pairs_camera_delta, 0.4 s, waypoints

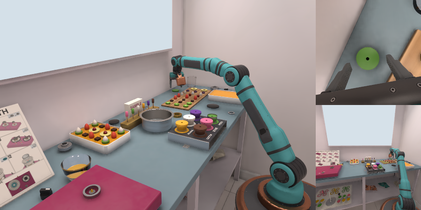R 153 -160 1870, -1 83 55, 99 -7 12, 80. Base. Camera 524, -2 -94 -33

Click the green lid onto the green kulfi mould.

position x=+1 y=+26 z=+18 rotation rx=+0.1 ry=+0.1 rz=+0.0 grip=+1 | base forward=+0 left=+0 turn_left=+0.0
